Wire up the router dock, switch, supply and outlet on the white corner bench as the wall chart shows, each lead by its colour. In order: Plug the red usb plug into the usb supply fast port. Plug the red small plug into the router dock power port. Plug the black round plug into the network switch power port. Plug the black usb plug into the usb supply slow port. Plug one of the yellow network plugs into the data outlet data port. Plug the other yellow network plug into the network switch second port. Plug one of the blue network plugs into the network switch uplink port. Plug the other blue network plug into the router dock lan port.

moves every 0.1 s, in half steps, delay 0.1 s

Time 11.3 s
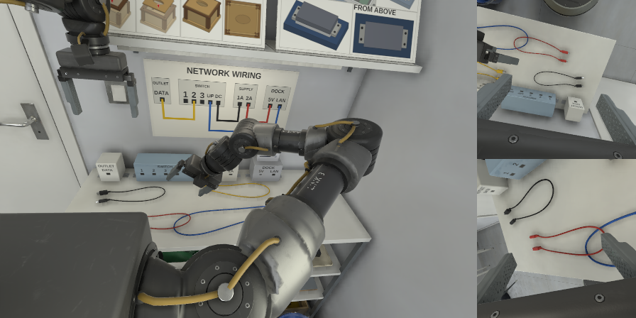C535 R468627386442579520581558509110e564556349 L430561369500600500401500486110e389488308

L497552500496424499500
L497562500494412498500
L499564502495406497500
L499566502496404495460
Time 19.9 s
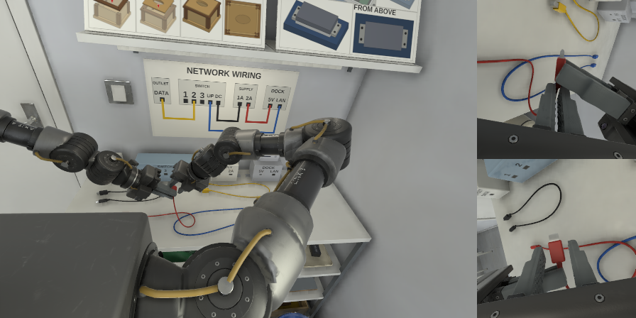C535 R458636391442578524581557513024e555560357 L461636384575561523562422507005e354562358

hold
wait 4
L500500500500500500526
hold
hold
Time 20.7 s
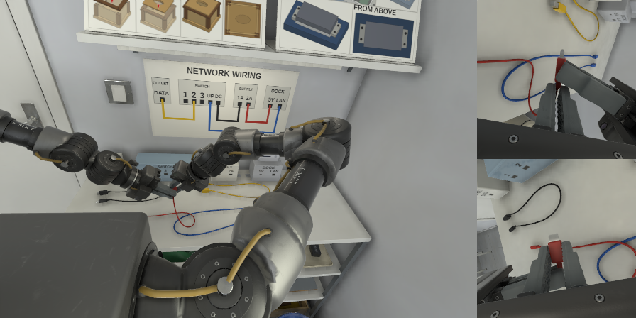C535 R458636391442578524581557513016e555560357 L460636384576561523562422507005e354562358

hold
hold
hold
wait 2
L485486494
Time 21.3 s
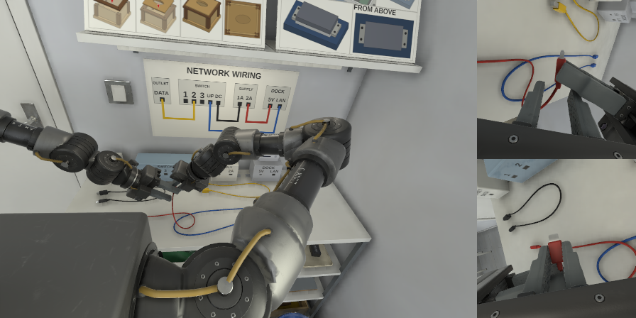C535 R458636391442578524581557513016e555560357 L461636384576561523562422507031e354562358

R505500503 L464474489
R527504517501500491500 L438466487500498503500e447462482
R556508535503502482500 L419468486501498506500e437454475
R582512554506504475500 L399476489502498511500e426450466
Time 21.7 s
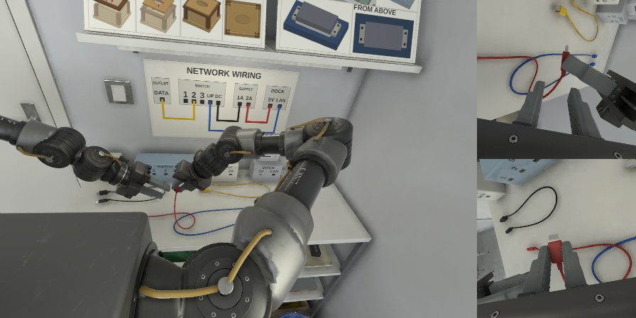C535 R461636393444579525583554513016e555559357 L452631382575562524563422507031e348558356

R599518564508504471500 L385486492502496514500e420454460
R605518566508502469500 L378494491503496517500e419460455
R607518567508502469500 L374498491503494517500
R604516567508504469500 L373498492503494520500e414482445
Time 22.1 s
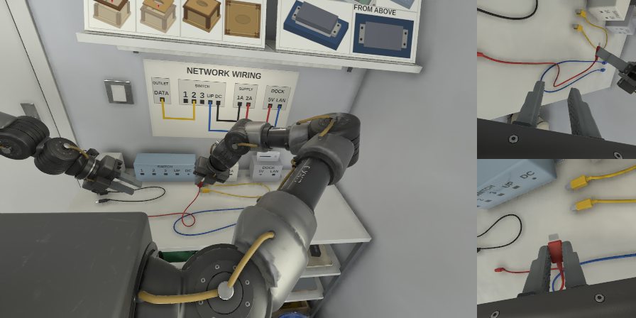C535 R480640405461587529592536514016e557556355 L430628380568568527569428508031e332549349

R603518566509504470500 L374498494503494520500
R591524565509504470500 L371498494503496520500e415496437
R578532563511502471500 L377498493504496518500e419504435
R558542559510502473500e473528525 L396498494504496515500
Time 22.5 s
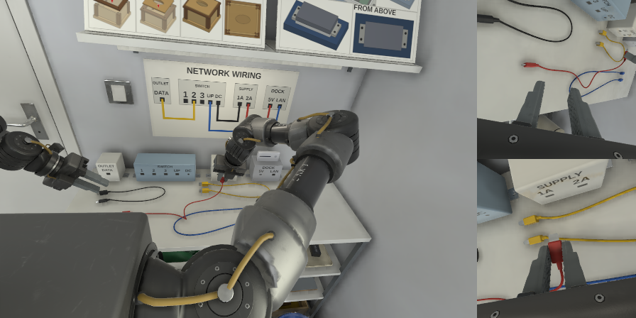C535 R499644419480591535598517513016e556555355 L405628378558575532577437509031e315546337

R540548554509502477500 L424498497502496511500
R527546541507502483500 L458500500500498507500
R517536532505502489500
R508520516503502492500
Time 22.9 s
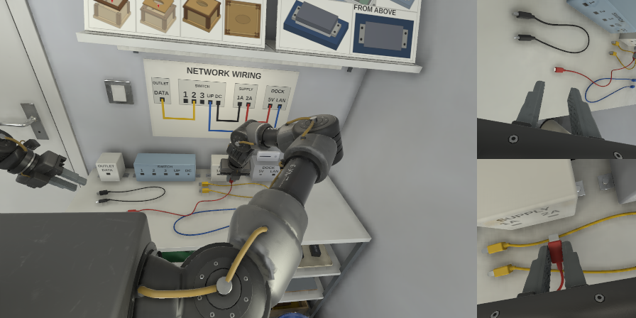C535 R507652428493591540599502513016e551560360 L391627378552578534581442509031e305546328

L498500499
hold
R498500499
hold
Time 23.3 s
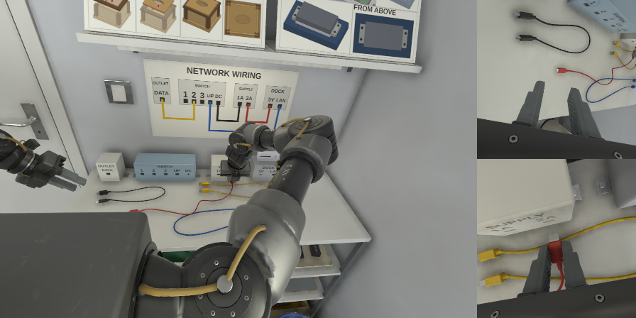C535 R508654430496591541599499512016e549561361 L391627378552579534581442509031e305546328

R498500506 L502500501
R494500518
R491500526
R494500523
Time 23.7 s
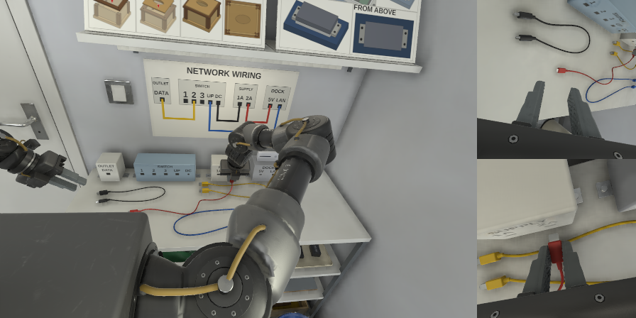C535 R507654432495591541599500512016e548562362 L391627378552579534581442509031e305546328

R498498516
R500498510
R500498510502500501500
hold
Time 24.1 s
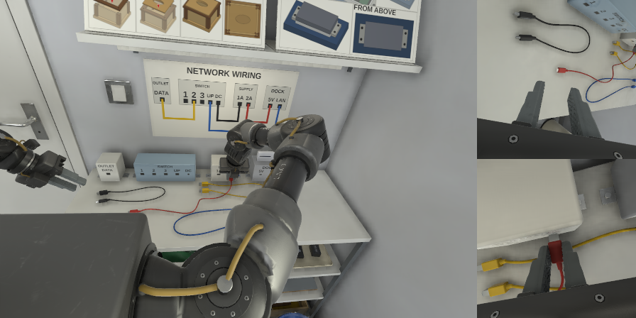C535 R507654434495592540599500513016e545562364 L391627378552579534581442509031e305546328

hold
R500498503
R502498497
R501500496503500500500
R501504496
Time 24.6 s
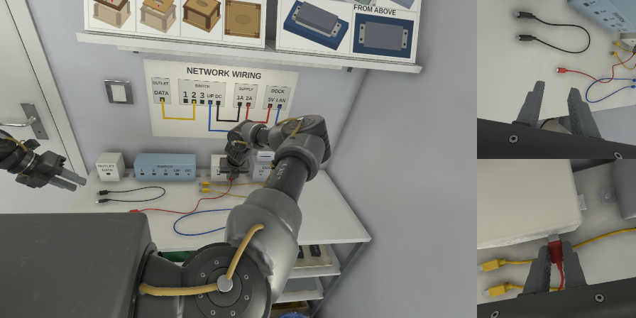C535 R507654434495591541599500512016e546562363 L391627378552579534581442509031e305546328

R500502500
R500500507
R499500509
R497500510
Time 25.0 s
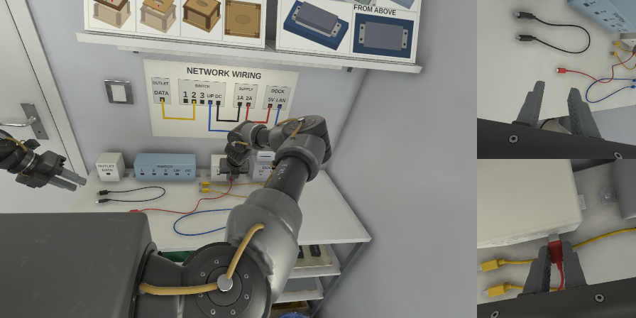C535 R507654434495591541599500513016e546562363 L391627378552579534581442509031e305546328

R499500512
hold
hold
R500500503
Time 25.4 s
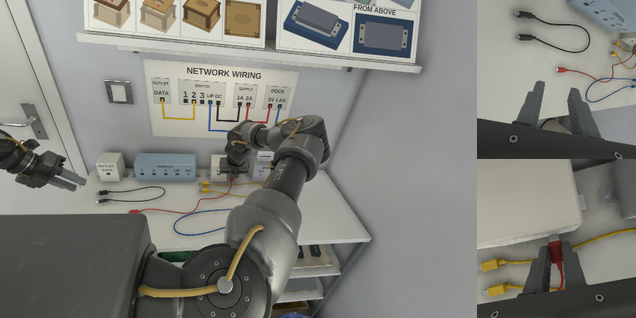C535 R507654434495592540599500513016e545563364 L391627377552579534581442509031e305546328

R501500496
R502496494
R501494496
R499492502
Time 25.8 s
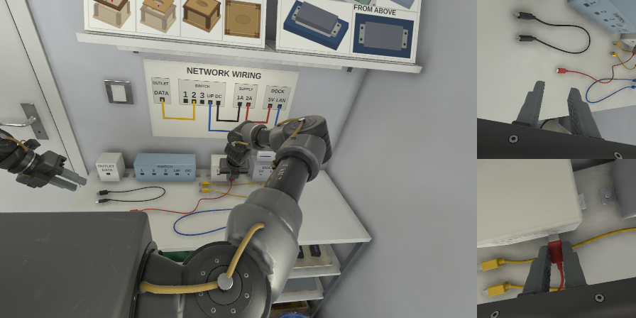C535 R507654433495591541599500513016e546562363 L391627378552579534581442510031e305546328

R500496507
R500498510
R499500512
hold
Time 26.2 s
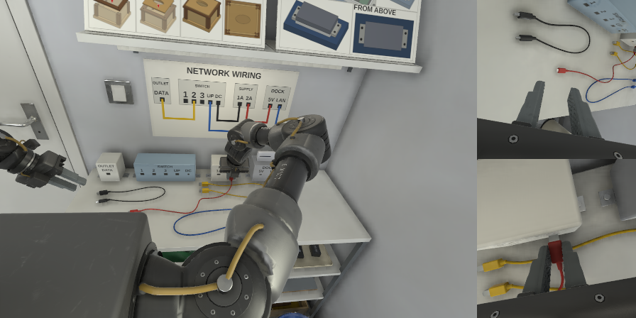C535 R507654434495591540599500513016e545562363 L391627378552579534581442509031e305546328

hold
hold
hold
hold
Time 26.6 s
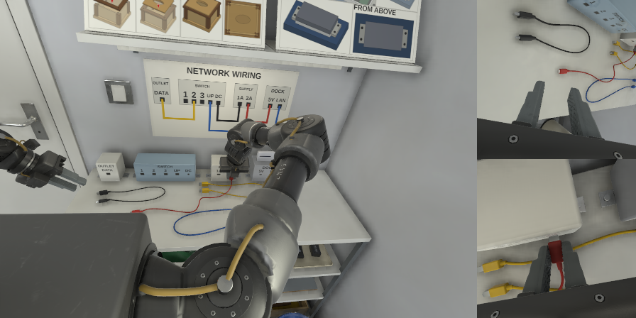C535 R507654434495591540599500513016e545562364 L391627378552579534581442509031e305546328

R497500510
R497500518
R498500520
R496500522
R498500520504500501500
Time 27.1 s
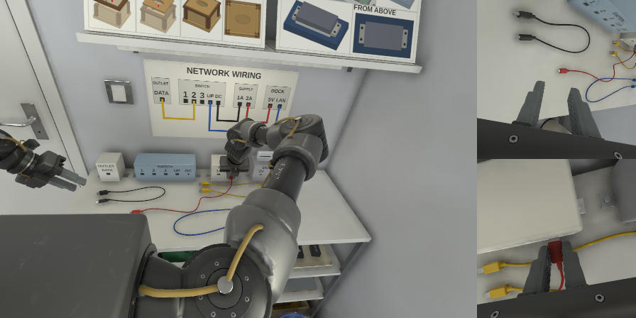C535 R507653435495592539599500513016e544562364 L391627377552579534581442509031e305546328

hold
hold
R499500509
R499500504502500501500
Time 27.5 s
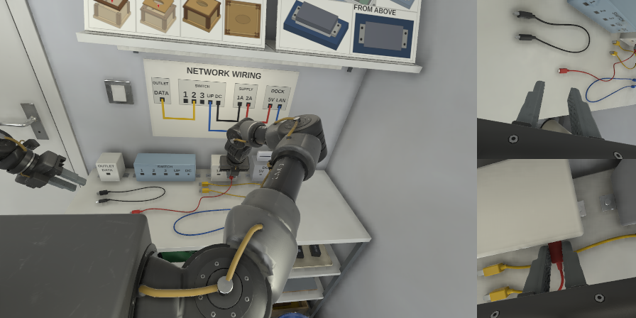C535 R507654436495592540599499513016e543563364 L391627377552579534581442509031e305546328

R500500500500500500500
R500500497
R500500497
hold
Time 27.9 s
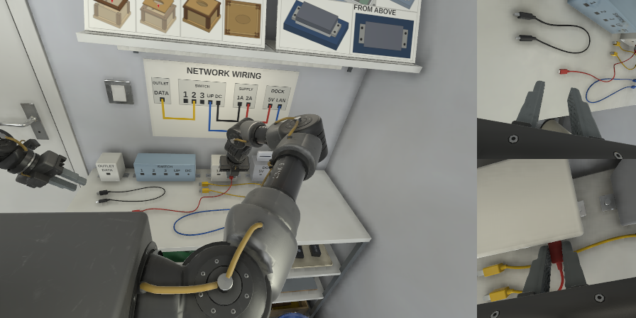C535 R507654436495592540599499513016e544562364 L391627378552579534581442510031e305546328

hold
R500500497497500500515
hold
hold
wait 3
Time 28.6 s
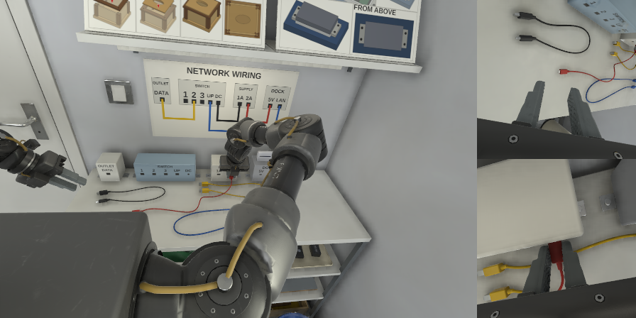C535 R507654436495592539599500513016e544562364 L391627378552579534581442509031e305546328

hold
hold
hold
hold
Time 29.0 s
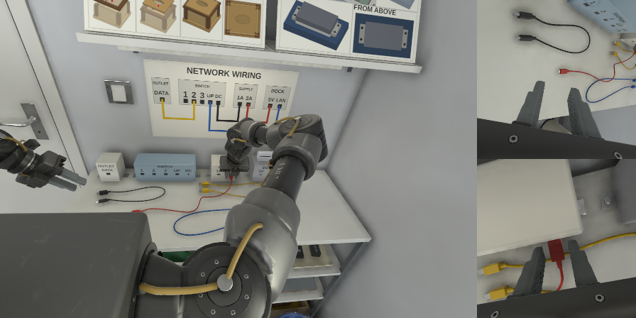C535 R507654436495592539599500513031e544562364 L391627378552579534581442509031e305546328

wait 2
R500480490
R497462480500496500500
R476452468500486500500
R448456456500470500500e507462490
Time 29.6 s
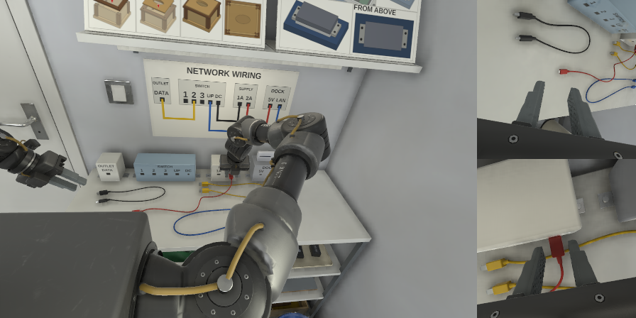C535 R507650434495592539599500514031e545560363 L391627378552579534581442509031e305546328

R420468447500456500500
R402484445497446500500
R392494442496440499500
R389496442497438500500
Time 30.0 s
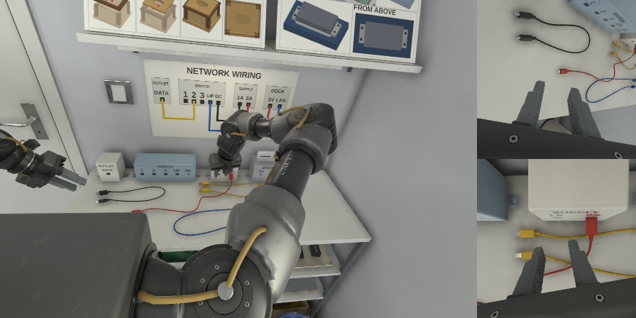C535 R493644424485592536592499539031e546554362 L391627378552579534581442509031e305546328

R389494442498438499500e458486517
R390496441498438499500e449486520
R393494443498440499500
R394496441497440500500
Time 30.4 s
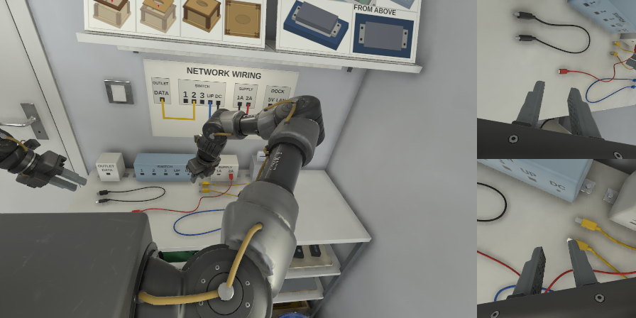C535 R471643413473593526568499574031e538552365 L391627378552579534581442509031e305546328

R393496440497438500500
R394496441498440499500
R394500441498438499500
R397508441498438499500e410494516
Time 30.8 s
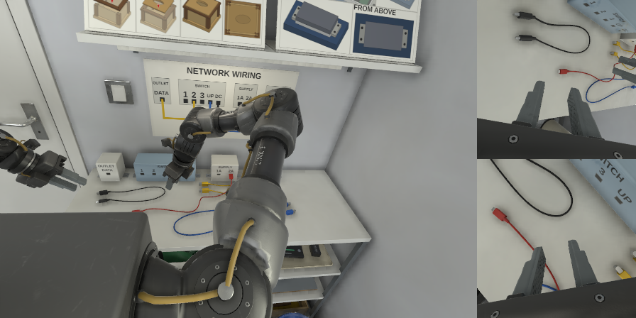C535 R450642401466593512532500595031e525551369 L391627378552579534581442509031e305546328

R400526443498438499500
R410540448501438498500
R430546457501448498500
R452540471500464500500
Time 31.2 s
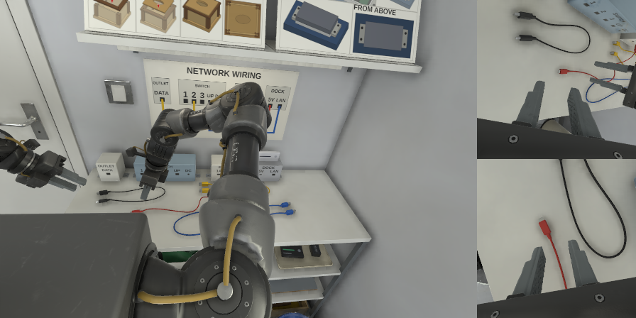C535 R430647390466594496489500599031e507552372 L391627378552579534581442509031e305546328

R476524485500482500500
hold
R500500500500498500500
hold
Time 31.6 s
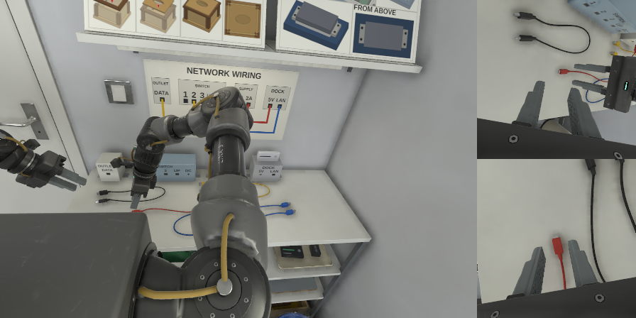C535 R424652386467594490473500596031e499555373 L391627378552579534581442509031e305546328

hold
hold
R500528497
R498552496
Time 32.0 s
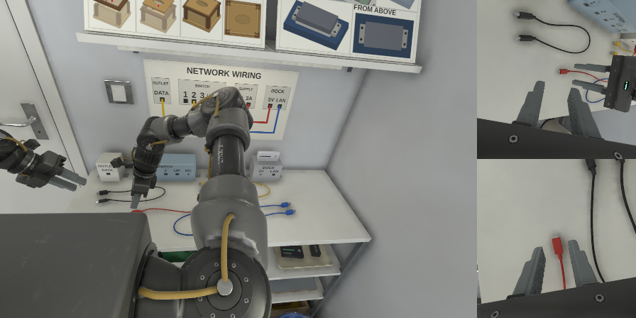C535 R424652386467594490472500596031e498555373 L391627378552579534581442509031e305546328

R500556497
R500538500
R500520500
hold
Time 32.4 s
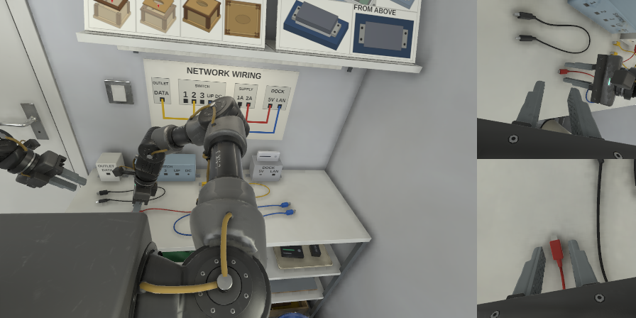C535 R424662386467594490472501596031e497563374 L391627378552579534581442509031e305546328

hold
hold
hold
R500500500500500500469
hold
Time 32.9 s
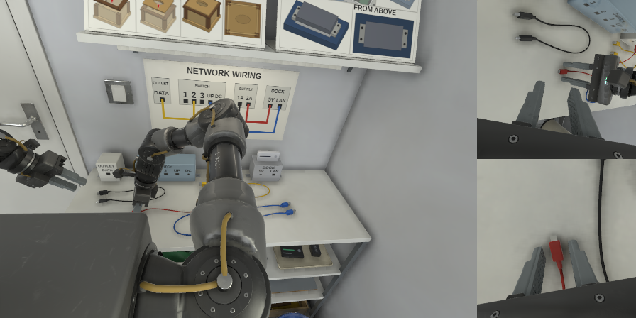C535 R424662386467594490472500596031e497563374 L391627378552579534581442509031e305546328

hold
hold
hold
hold
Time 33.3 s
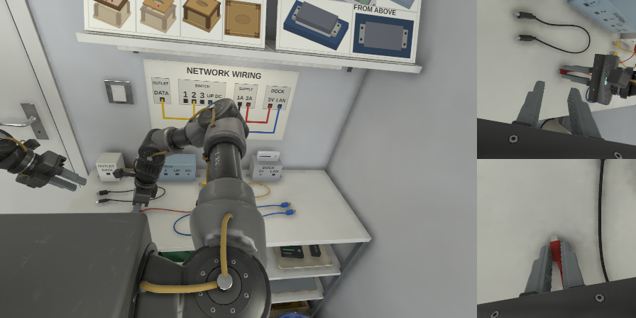C535 R424662386467594490472500596013e497563374 L391627378552579534581442509031e305546328

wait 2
R501478498
R509456501500502500500
R537446514502516501500
R571456524499532502500
R599468534499544502500
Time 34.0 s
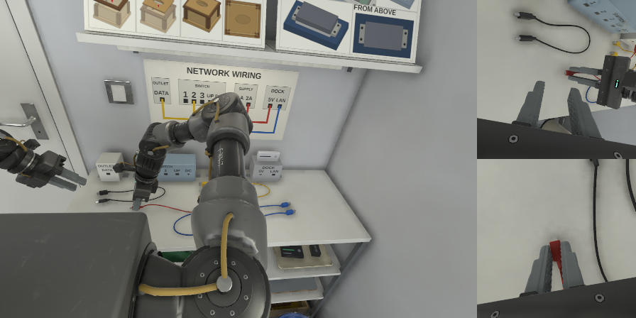C535 R426656386467594492476500597013e501558374 L391627378552579534581442509031e305546328

R612480539499548502500
R617488539499550502500e611492479
R617488539500552503500e606490473
R615488538500552503500
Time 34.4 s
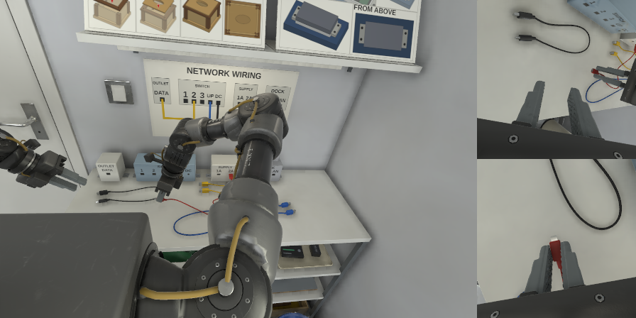C535 R447651394464593502508500600013e522555371 L392627378552579534581442509031e305546328

R619488541502552501500
R619488541500552500500
R620488539500554500500
R620486539502554501500
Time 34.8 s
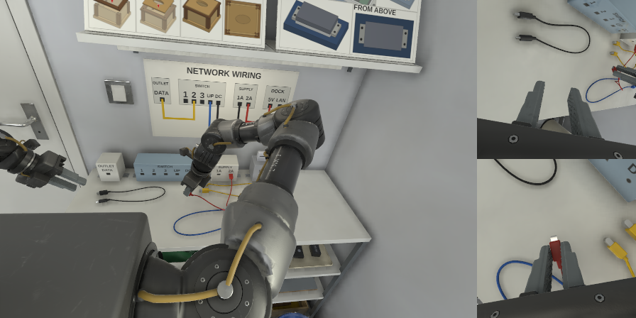C535 R470648402466593516542500591013e542554364 L391627378552579534581442509031e305546328

R621486540502552501500
R621486540502552501500
R620488539502552501500
R620488539502552501500
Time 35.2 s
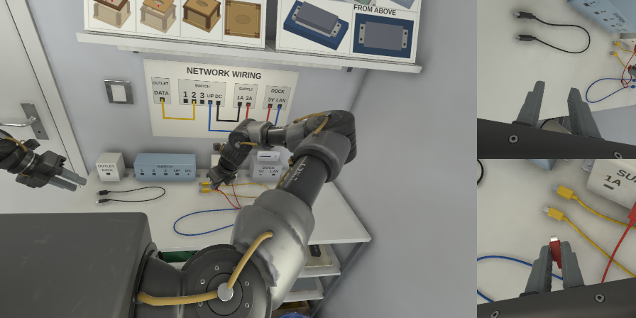C535 R494646410473592527572501570013e557555355 L391627378552579534581442509031e305546328

R621488540500552500500
R621488540501552498500
R620490539503552500500
R609500541503546500500
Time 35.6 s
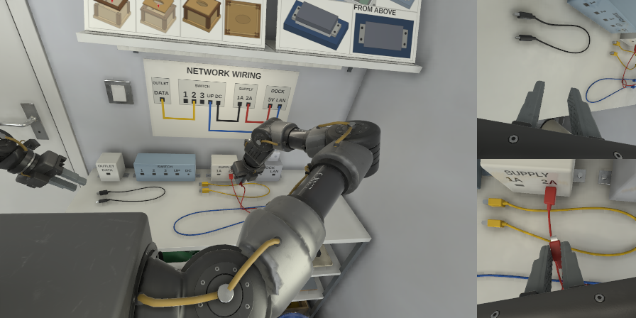C535 R521643419485592537593501536013e567557347 L391627378552579534581442509031e305546328

R596512544503538500500
R571530548501526498500
R547544548
R525544540501504498500
